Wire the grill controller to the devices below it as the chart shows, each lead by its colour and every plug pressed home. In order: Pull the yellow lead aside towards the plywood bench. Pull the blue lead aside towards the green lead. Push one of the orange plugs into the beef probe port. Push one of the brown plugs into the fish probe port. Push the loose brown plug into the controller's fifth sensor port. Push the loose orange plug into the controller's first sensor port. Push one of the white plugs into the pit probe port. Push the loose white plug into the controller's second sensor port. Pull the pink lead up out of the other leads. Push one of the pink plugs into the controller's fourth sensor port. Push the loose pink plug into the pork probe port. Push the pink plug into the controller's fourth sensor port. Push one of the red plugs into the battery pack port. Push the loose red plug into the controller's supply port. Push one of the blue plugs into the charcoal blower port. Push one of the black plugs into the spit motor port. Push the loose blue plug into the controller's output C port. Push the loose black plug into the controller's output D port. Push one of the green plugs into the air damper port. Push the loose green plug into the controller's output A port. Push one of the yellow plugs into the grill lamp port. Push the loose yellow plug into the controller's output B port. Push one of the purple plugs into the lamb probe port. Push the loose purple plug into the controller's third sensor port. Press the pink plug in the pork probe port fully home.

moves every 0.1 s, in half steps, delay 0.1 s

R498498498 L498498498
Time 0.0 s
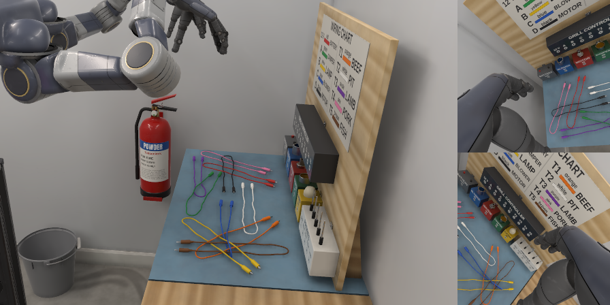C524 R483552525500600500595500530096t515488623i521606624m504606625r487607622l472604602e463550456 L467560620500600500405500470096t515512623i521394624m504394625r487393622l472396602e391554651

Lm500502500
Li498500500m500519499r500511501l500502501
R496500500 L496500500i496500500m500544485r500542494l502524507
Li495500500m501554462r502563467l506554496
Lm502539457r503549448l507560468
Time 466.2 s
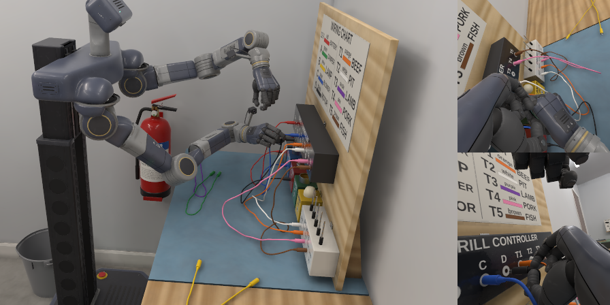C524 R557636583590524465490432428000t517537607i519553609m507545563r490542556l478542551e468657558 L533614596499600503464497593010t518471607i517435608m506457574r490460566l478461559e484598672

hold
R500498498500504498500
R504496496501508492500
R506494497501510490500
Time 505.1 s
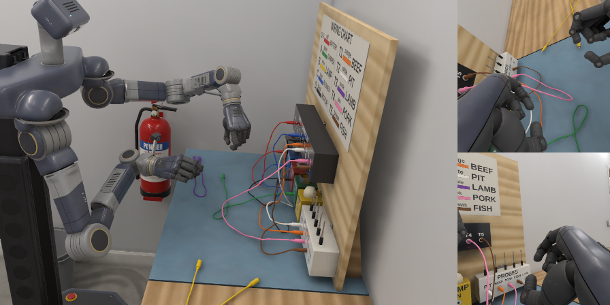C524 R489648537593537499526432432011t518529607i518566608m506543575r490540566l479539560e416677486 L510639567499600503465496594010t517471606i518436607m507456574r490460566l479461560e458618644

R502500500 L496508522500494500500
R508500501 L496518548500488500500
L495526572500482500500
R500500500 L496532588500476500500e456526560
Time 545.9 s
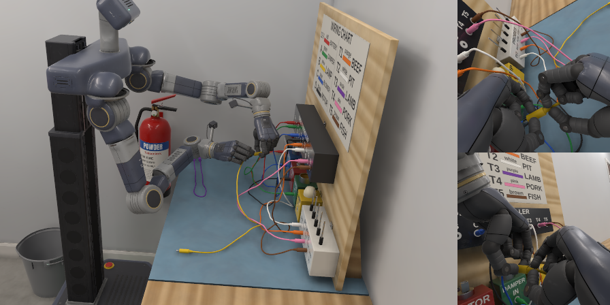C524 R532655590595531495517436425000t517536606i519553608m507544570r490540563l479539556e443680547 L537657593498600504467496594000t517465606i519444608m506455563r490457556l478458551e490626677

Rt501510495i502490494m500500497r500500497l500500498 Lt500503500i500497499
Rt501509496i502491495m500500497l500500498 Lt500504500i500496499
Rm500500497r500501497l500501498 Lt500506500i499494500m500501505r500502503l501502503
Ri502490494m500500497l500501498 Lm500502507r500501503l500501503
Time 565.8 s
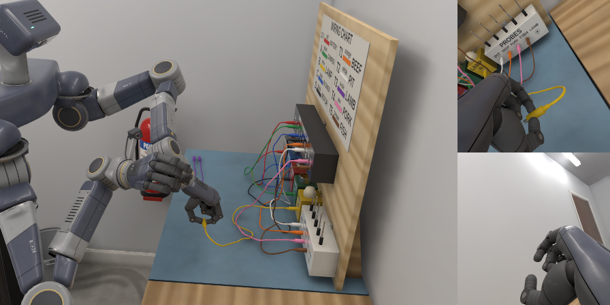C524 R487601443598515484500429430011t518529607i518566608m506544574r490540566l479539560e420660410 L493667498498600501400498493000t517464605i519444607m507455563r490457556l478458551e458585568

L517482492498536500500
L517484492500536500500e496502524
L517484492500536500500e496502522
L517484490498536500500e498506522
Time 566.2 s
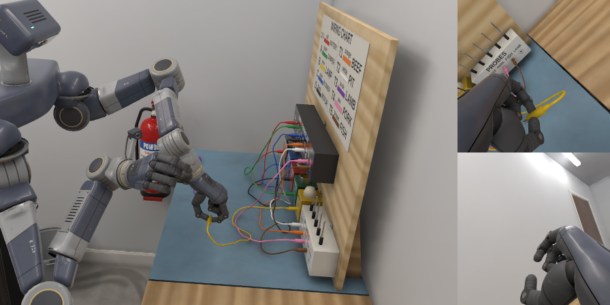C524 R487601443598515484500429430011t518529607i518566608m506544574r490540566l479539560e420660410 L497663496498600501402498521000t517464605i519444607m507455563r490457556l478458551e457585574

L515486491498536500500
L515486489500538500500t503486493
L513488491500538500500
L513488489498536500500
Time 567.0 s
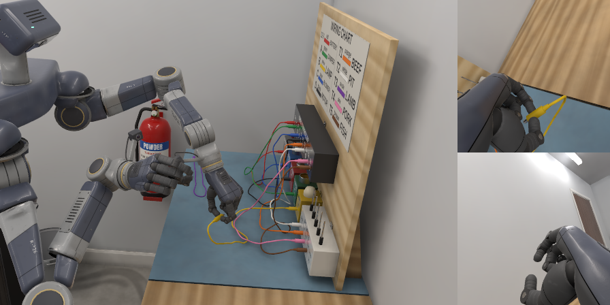C524 R487603445597518485502428430011t518529607i518566608m506544574r490540566l479539560e420661411 L504658491498600502429497570000t517464605i519444607m507455563r490457556l478458551e457592581

R498574566501494510500 L507494489500536500500
R497586576501494510500e496530540 L505494488500536500500
R499590580499494508500e496528538 L501494490500534500500
R499592580499494508500e481542552 L499496492500528500500
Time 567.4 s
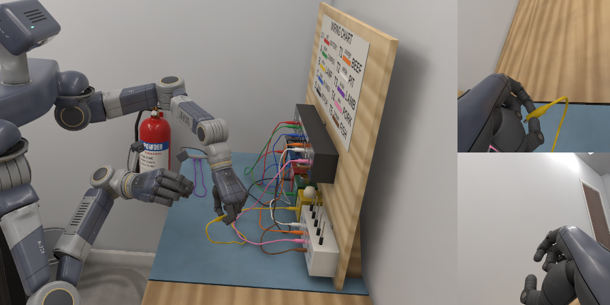C524 R487621460596525490511429430011t518529607i518566608m506544574r490540566l479539560e419667418 L506657488498600503450497586000t517464605i519444607m507455563r490457556l478458551e459599580

R497592580501494510500e475544558 L499496492500524500500
R495584576501494510500e484528547 L497496488500516500500
R498574566501494510500e495516536 L495498486500510500500
R500556548501492510500e498510524
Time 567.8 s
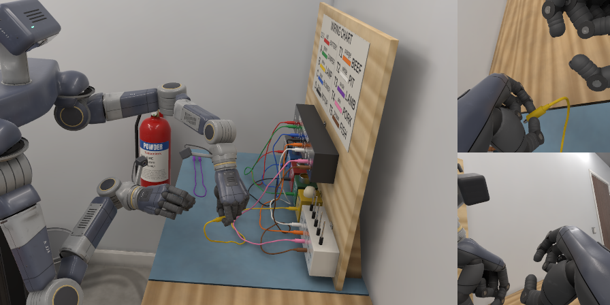C524 R487640477595531494519430431011t518529607i518566608m506544574r490540566l479539560e415675429 L506657486498600503464497593000t517464605i519444607m507455563r490457556l478458551e461603577

R499538532499494510500 L496498496
R497518516499496506500
R497504506
L498500502
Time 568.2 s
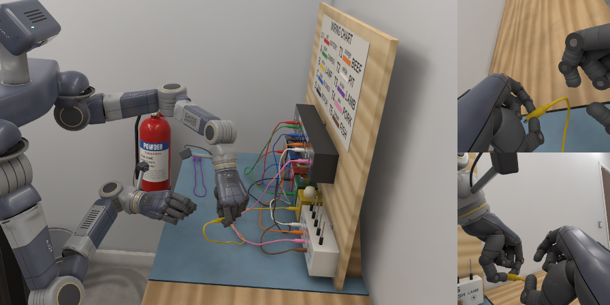C524 R487648484593536498525431432011t518529607i518566608m506544574r490540566l479539560e414677433 L506656485498600503465497594000t517464605i519444607m507455563r490457556l478458551e461604576

R498498500
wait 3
R498498498 Lt504486494i503515490
hold
hold
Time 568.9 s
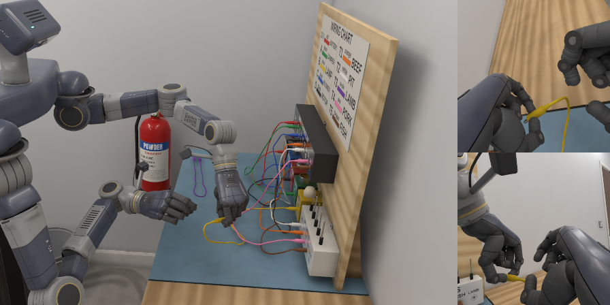C524 R487648483593536498525431432011t518529607i518566608m506544574r490540566l479539560e414677432 L506657485498600503465497594000t518464606i519444607m507455563r490457556l478458551e461604576

hold
hold
hold
hold
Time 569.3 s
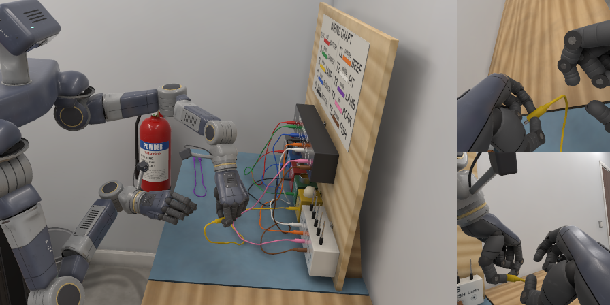C524 R487648483593536498525432432011t518529607i518566608m506544574r490540566l479539560e414677432 L506657485498600503465497594000t519464606i519444607m507455563r490457556l478458551e461604576

B500504500
B500512500
B500523500
B501534500
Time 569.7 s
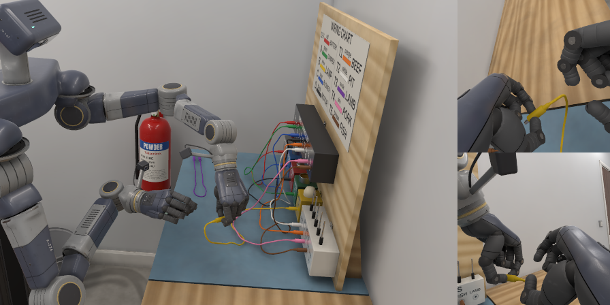C524 R487648485593536498525432431011t518529607i518566608m506544574r490540566l479539560e414677435 L506657487498600503465496594000t519464606i519444607m507455563r490457556l478458551e461604578

B501544500
B501551499
B500557499
B500562499
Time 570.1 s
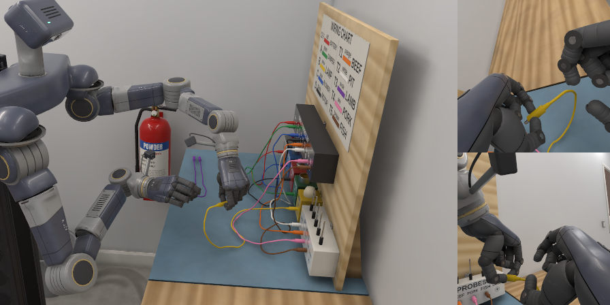C524 R489648507593536498525431432011t518529607i518566608m506544574r490540566l479539560e416676453 L507657509498600503465497594000t519464606i519444607m507455563r490457556l478458551e462604597

B501565500
B501565500
B501564499
R498500500 B501561499
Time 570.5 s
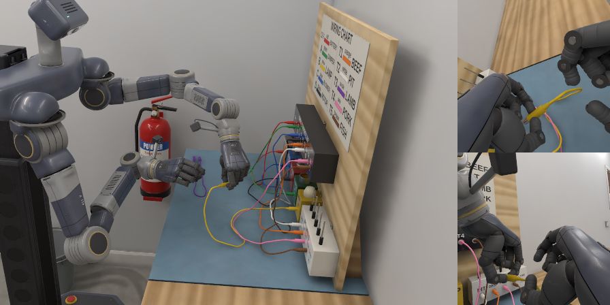C524 R491648535593536497525431432011t518529607i518566608m506544574r490540566l479539560e417676481 L509657537498600503465497594000t519464606i519444607m507455563r490457556l478458551e464604624

B501556500
B500549500
L496498496 B500540499
B500531499
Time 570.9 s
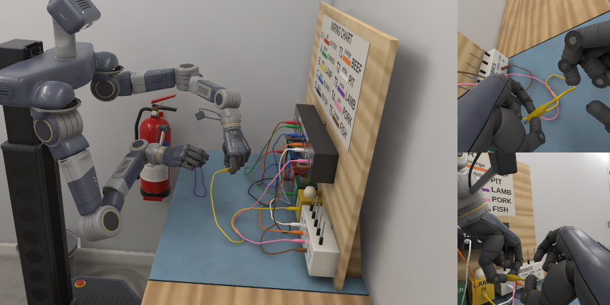C524 R492648561593536497525431432011t518529607i518566608m506544574r490540566l479539560e419677509 L511657563498600503465497594000t519464606i519444607m507455563r490457556l478458551e466604653

B501521500
B501510500
B503507500
B508514500
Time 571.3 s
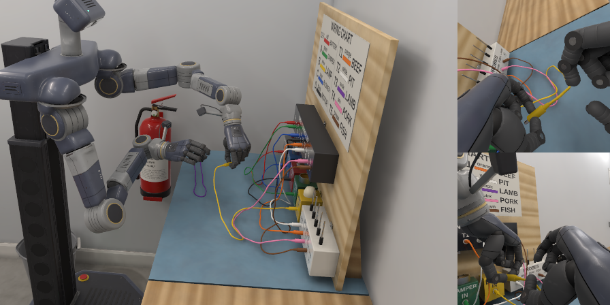C524 R493648566593536497525432431011t518529607i518566608m506544574r490540566l479539560e420677516 L512657568499600503466497594000t519464606i519444607m507455563r490457556l478458551e467604659

B516527500
B523538501
B528545501
B530548501
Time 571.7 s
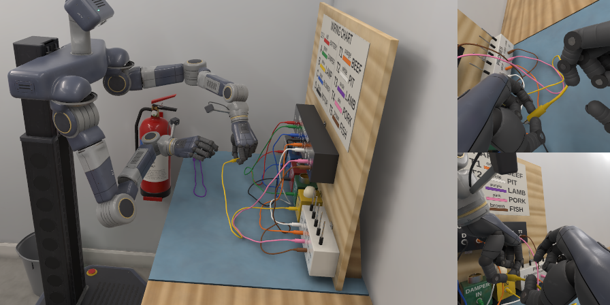C524 R501648578593536498525432431011t518529607i518566608m506544574r490540566l479539560e426676526 L520657580499600503465496594000t519464606i519444607m507455563r490457556l478458551e474604669

B529548501
B526542501
B521533500
B514522500
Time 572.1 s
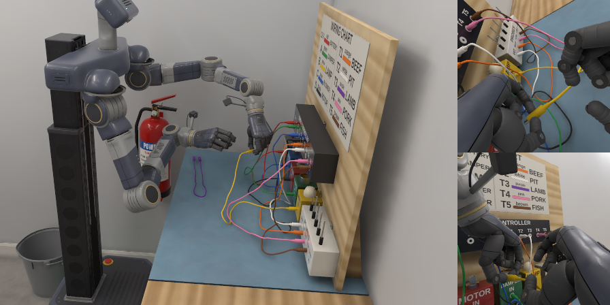C524 R515648598593536497525431432011t518529607i518566608m506544574r490540566l479539560e440677545 L534657600498600503465497594000t519464606i519444607m507455563r490457556l478458551e487604689

B506510500
hold
hold
B500500500
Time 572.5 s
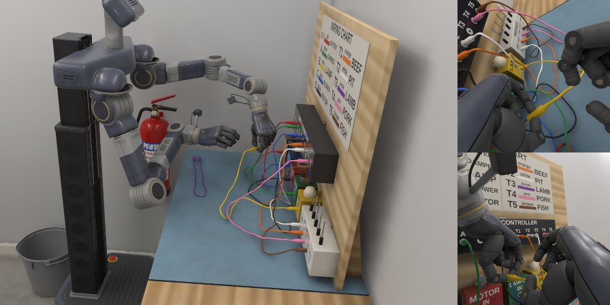C524 R517648602593536497525432431011t518529607i518566608m506544574r490540566l479539560e444677551 L536657603498600503465497594000t519464606i519444607m507455563r490457556l478458551e491604694

hold
hold
Lt501486492
hold
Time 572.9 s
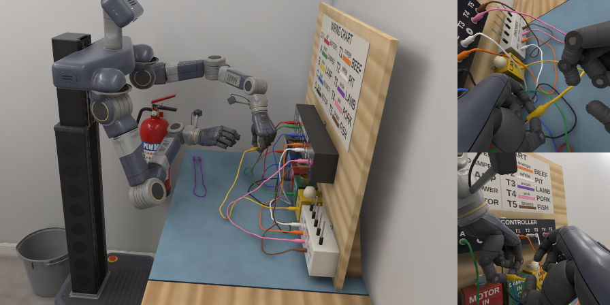C524 R518648602593536498525431432011t518529607i518566608m506544574r490540566l479539560e444677551 L536657604498600503465497594000t519464606i519444607m507455563r490457556l478458551e491604694

hold
hold
hold
R508506497502494498500
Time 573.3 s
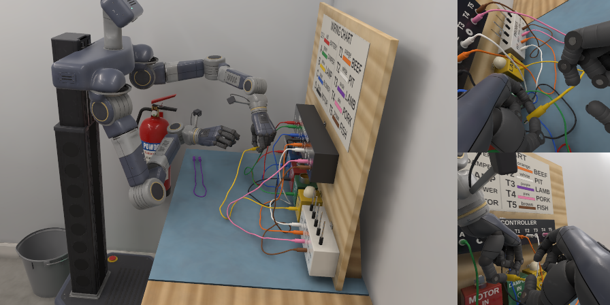C524 R517648602593536498525432432011t518529607i518566608m506544574r490540566l479539560e444677551 L536657603499600503465497594000t518464606i519444607m507455563r490457556l478458551e491604695

R519512490507488495500
R527514486511482491500
R533516487513476489500
R535520489511480491500e492482455
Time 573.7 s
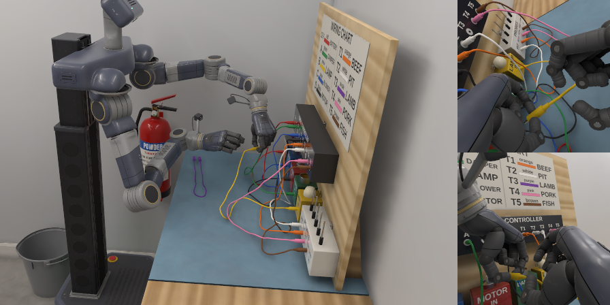C524 R523650600594531510529434431011t518529607i518566608m506544574r490540566l479539560e441676546 L536657603498600503465497594000t518464606i519444607m507455563r490457556l478458551e491604695

R533520493507488495500
R526514498502494498500
R518510500
R508506501
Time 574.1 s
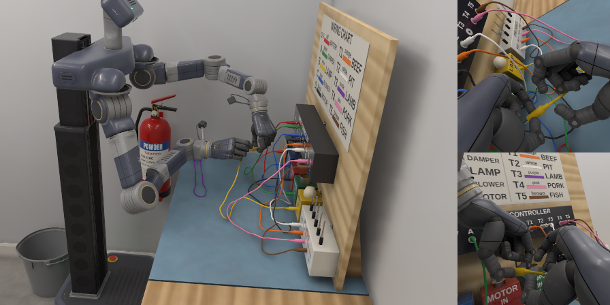C524 R530654599594528519533436430011t518529607i518566608m506544574r490540566l479539560e440673539 L536657603498600503465497594000t518464606i519444607m507455563r490457556l478458551e491604695

hold
hold
Rt500505500i500495500
R498498500
Ri500494500
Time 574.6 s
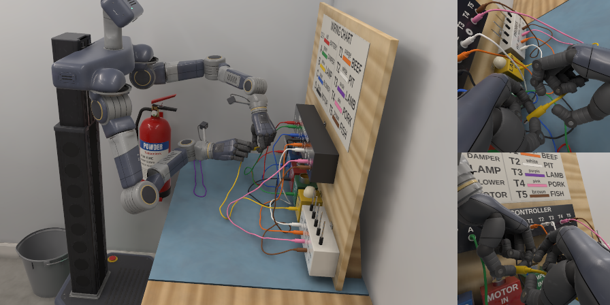C524 R531655599594528519533436430007t518531607i518564608m506544574r490540566l479539560e440673539 L536657603498600503465497594000t518464606i519444607m507455563r490457556l478458551e491604695

Ri501494500
Ri501494500
Rt500502500i501494500
Rt500503499i500494499
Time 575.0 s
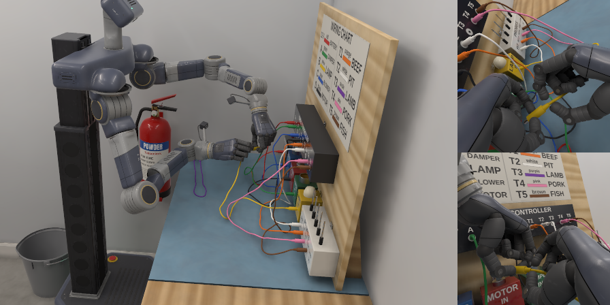C524 R531655599594528519533436430001t517534607i519557609m506544574r490540566l479539560e440673539 L536657603498600503465497594000t518464606i519444607m507455563r490457556l478458551e491604695

Rt500503500i500494499
Rt500503500i501495499
Rt500504500i500499500
Rt501503498i501496497l500500499
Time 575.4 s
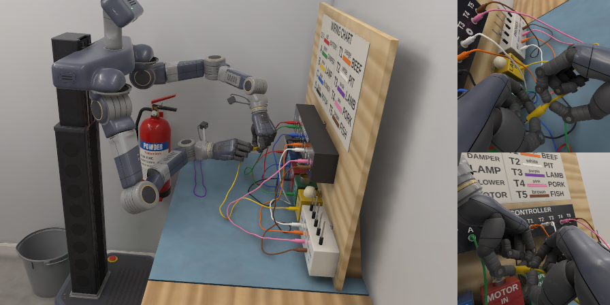C524 R531655599594528519533436430000t517536607i519552609m506544574r490540566l479539560e440673539 L536657603498600503465497594000t518464606i519444607m507455563r490457556l478458551e491604695

Rt501504497i501494496m500500498r500500498l500500498
Rm500500497r500500497l500500497 Lt502489495i503511493
Rt500505498m500500497r500500497 Lt501496499i501504498
Ri501494497m500500497r500500497l500500498 Lt500501500i500499500
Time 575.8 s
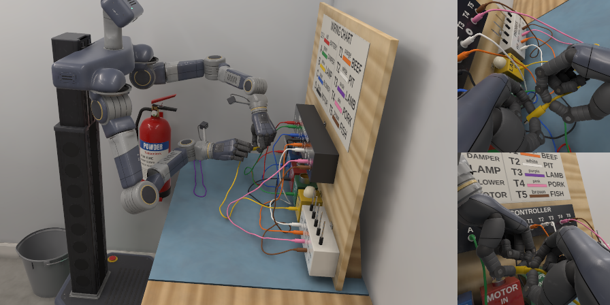C524 R531655599594528519533436430000t518536606i519552608m506544572r490540564l479539557e440673539 L536657603498600503465497594000t518465606i519444607m507455563r490457556l478458551e491604695

Rt500506497i501494496m500500497r500500497l500500498 Lt500502500i500498500
Rt501507497i502493496m500500497l500501498 Lt500503500i500497500
Ri502493495m500500497r500501498l501501498 Lt500504500i500496500
Rt501508496i501492495m500500497r500501498l500501498 Lt500505501i499494500m500501505r500502504l500502504
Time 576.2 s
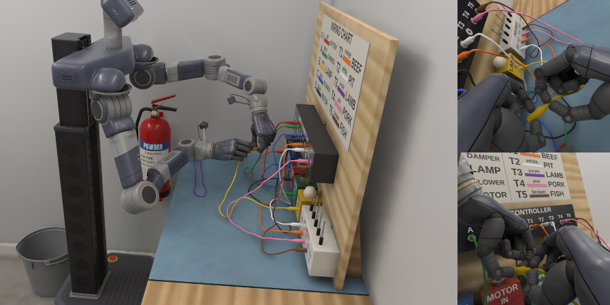C524 R531655599594528519533436430000t518536607i523551608m506544569r490540560l479540555e440673539 L536657603498600503465497594006t518469607i518440608m507455563r490457556l478458551e491604695

Rm500500497r500501498l500501498 Lt499504500m500502507r500501504l500501503
Rt501509495m500500497r500501498l500501498 Lt499501500m500502507r500502507l501502506
Ri498492495m500500497r500501498l500501498 Lt500499499m500500506l501500503
Rm500500497 L498496502m500499504r500501505l500500503
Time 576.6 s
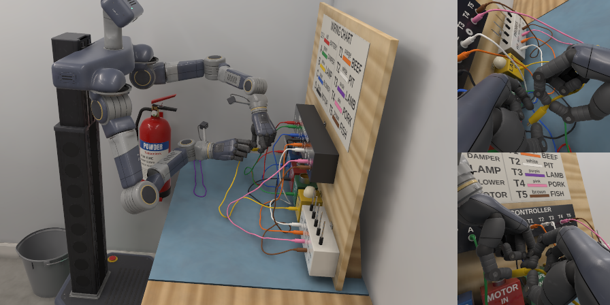C524 R531655599594528519533436431000t517536607i522551608m506545566r490542558l479541552e440673539 L536657603498600503465497594010t517472607i518435607m507458570r490459562l478460556e491604695

L498480504m500499503r500500502l500500502
R498496502i499492494r499501499 L499460506r500500502
R500488504500504500500 L499442510
R503476508500508500500 L498430518l501500501e493468505
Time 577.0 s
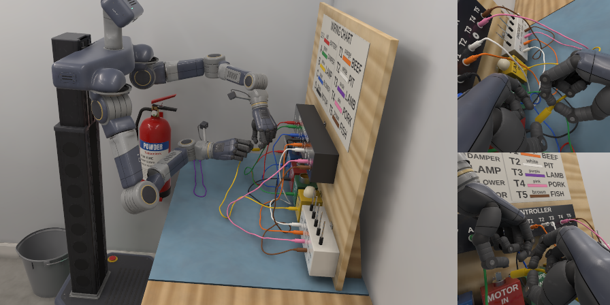C524 R531654599594528518532436430000t517536607i521551608m506545563r490542556l478542551e440673539 L536651604499600503465497594010t518471606i518435608m507457574r490460566l478460558e491602695

R511462513498514498500 L499420530e489460513
R517452516496522498500 L500414538e486462517
R524450518496528498500 L500416544l500501501e486468519
R532450519498532498500 L500420546e486470517
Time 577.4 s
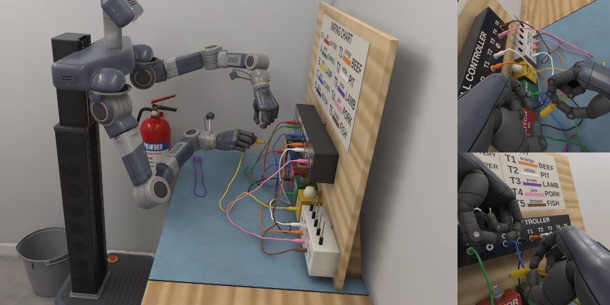C524 R535644602596527502520434427000t517536607i520551608m506545563r490543556l478542551e453672551 L537631612499600503465497594010t518471606i518435608m507457574r490460566l479461559e488592699

R539456518498534498500 L500426546e487472515
R543466514498534498500 L500434542e487474513
R547476508496534498500 L499446534
R550484507496532498500t502510495i501491494e537470574 L500460526
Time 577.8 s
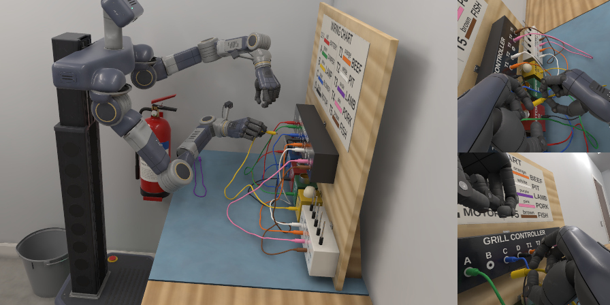C524 R544637604595526480502433425000t517536607i520551608m506545563r490543556l478542551e465665562 L537618621499600503465497594010t518471606i518435608m507457574r490460566l479461560e485587702

R548490504498528498500t502509495e522480570 L497478512
R544494502500520498500t502510495e515480560 L498492504
R538496498500510500500t502512494i503489492
R530500497
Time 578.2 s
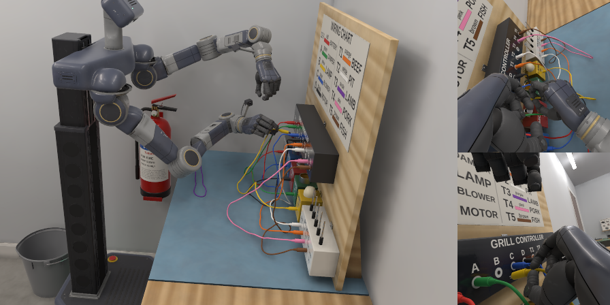C524 R554636604589524462488432427000t517536607i519551608m506545563r490543556l478542551e471659577 L537614624498600503465497594010t518471606i518435608m507457574r490460566l479461560e484585703

R516500497t502513493i503488491
R504498496
Rt502514493i503487491
hold
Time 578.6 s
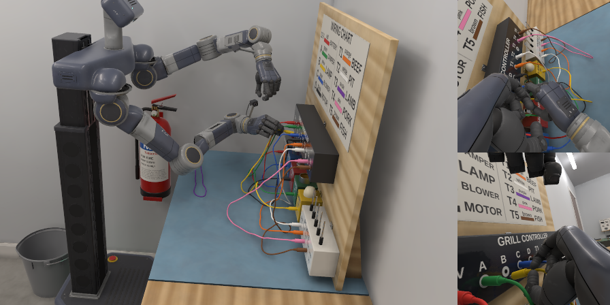C524 R558636604589525462488432427000t517536607i519551608m506545563r490543556l478542551e472657579 L537614623498600503465497594010t518471606i518435608m507457574r490460566l479461560e484585703

Rt502514492i503487490
Rt502515492i503486490
L496498498
Rt502515491i503486489 L496498496
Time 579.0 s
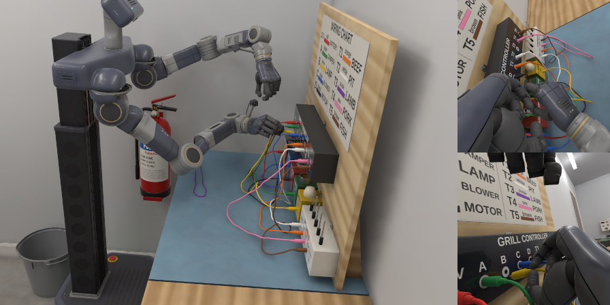C524 R558636604589525462488432427000t517536607i519551609m506545563r490543556l478542551e472657579 L537614623498600503465497594010t518471606i518435608m507457574r490460566l479461560e484585703

Rt502516491i503485489
Rt503516490
hold
Rt503517490i504484488
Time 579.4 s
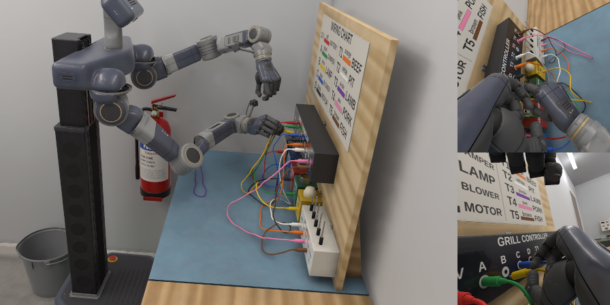C524 R558636603589525462488432427000t517536607i519551609m506545563r490543556l478542551e472657579 L537614623498600503465497594010t518471606i518435608m507457574r490460566l479461560e484585703

R498496500
R498492502500502498500t503518489i504484487
R500488504i504483487
R500488502500502496500
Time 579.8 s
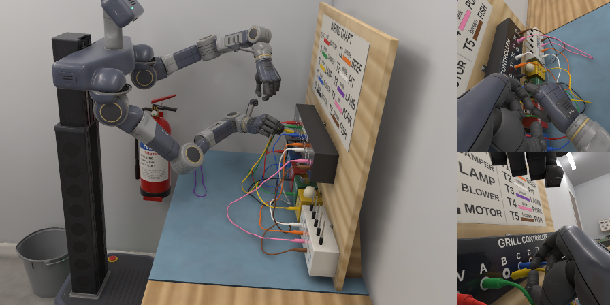C524 R558634604589524461487432427000t517536607i519551609m506545563r490543556l478542551e473656580 L537614623498600503465497594010t518471606i518435608m507457574r490460566l479461560e484585703

R502492500
R504496498
R504500496500502500500
R505502494
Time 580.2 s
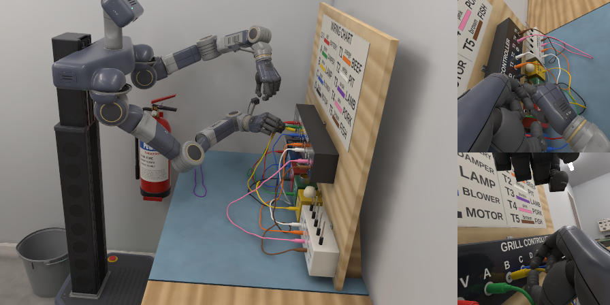C524 R559634604589523461485433428000t517536607i519551609m506545563r490543556l478542551e473656581 L537614623498600503465497594010t518471606i518435608m507457574r490460566l479461560e484585703

R505504494
R503506494
R503506494
R503506492
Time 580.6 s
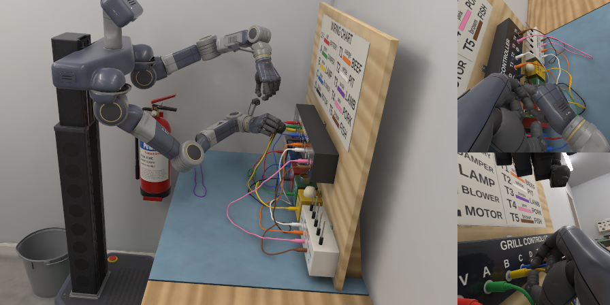C524 R559634604589523460485433428000t517536607i519551609m506545563r490543556l478542551e473656581 L537614623498600503465497594010t518471606i518435608m507457574r490460566l479461560e484585703

R505506494
R506504497
R508502497
hold
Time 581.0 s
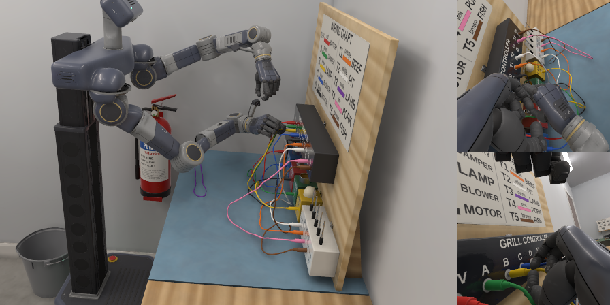C524 R559635603589522460485433428000t517536607i519551609m506545563r490543556l478542551e473656581 L537614623499600503465497594010t518471606i518435608m507457574r490460566l479461560e484585703

hold
R510502497
R516502496
R520502496
R524504496
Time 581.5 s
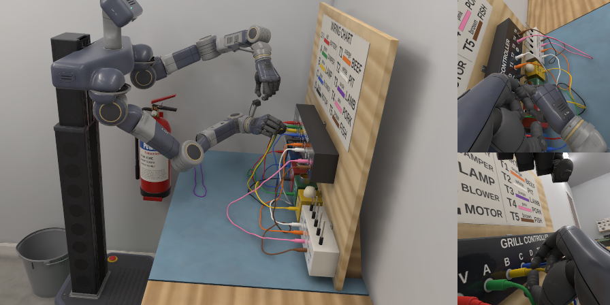C524 R560635603589522460485433428000t517536606i519552608m506545563r490543556l478542551e473655581 L537614623499600503465497594010t518471606i518435608m507457574r490460566l479461560e484585703

R524504496
R526502496
R527502494
hold
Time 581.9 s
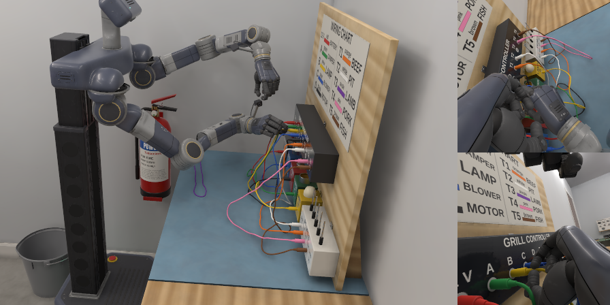C524 R561635604589522460484433428000t516536606i519552608m506545563r490543556l478542551e474654583 L536614623499600503465497594010t518471606i518435608m507457574r490460566l479461560e484586703

hold
hold
hold
hold
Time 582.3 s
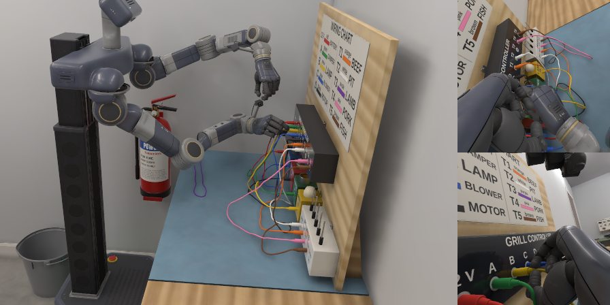C524 R562635604589522460485433428000t514537605i519553609m506545563r490543556l478542551e474654583 L537614623499600503465497594010t518471606i518435608m507457574r490460566l479461560e484586703

hold
hold
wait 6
R505500494t505516493i504483488
R493498493t504508496i502492493m500499503r500499502l501499502
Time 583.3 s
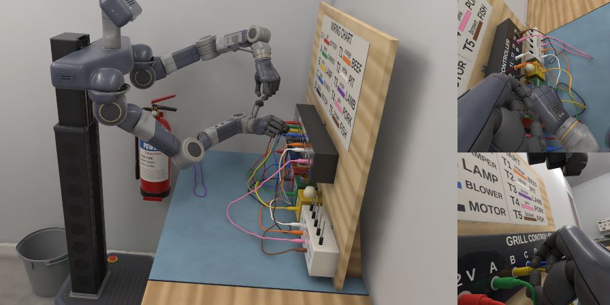C524 R563635604589523461485433428000t514537605i519553609m506545563r490543556l478542551e474654583 L537614623499600503465497594010t518471606i518435608m507457574r490460566l479461560e484586703

R493498493t504498501i500505497m500500506r500499504l500499503
Rt503493501i499512499m500500510r500498508l500499505
Rt502492501i498513500m500500509l500499503
R494496497t501492501i499508501m500500507r500499505l500499502
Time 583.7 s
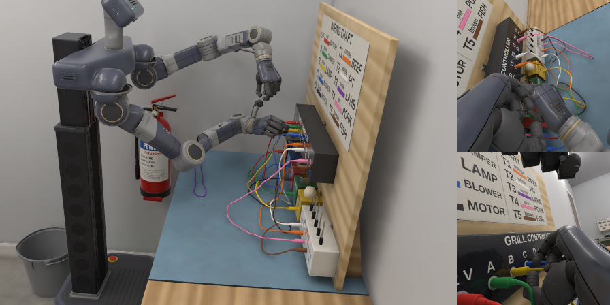C524 R562635603589523460485433428004t518533606i518560607m506544570r490541563l478540556e474655582 L538614623498600503465497594010t518471606i518435608m507457574r490460566l479461560e484585703

R490492503t500495501m500500505l500500502
R481486508498500500500i500499501m500500504e504496496
R471478513490496501500i500499500l501500502
R463474513480492504500m500500499
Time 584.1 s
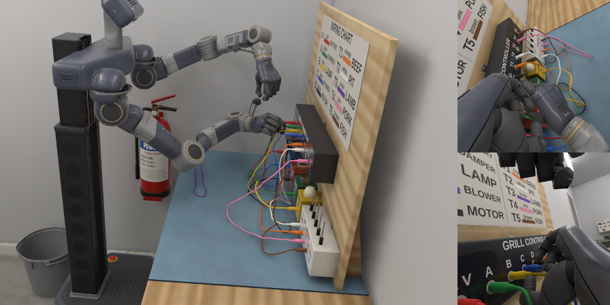C524 R559633605589522460485431429012t518527607i518565608m506543577r490540566l478540558e474655581 L538614623498600503465497594010t518471606i518435608m507457574r490460566l479461560e484585703

R447470513471484509500t500501500
R431470512469476513500m500500498l500499501e476532437
R411484504479472514500t500502499e462542432
R398506495493472515500t500501499i500501500e447552441
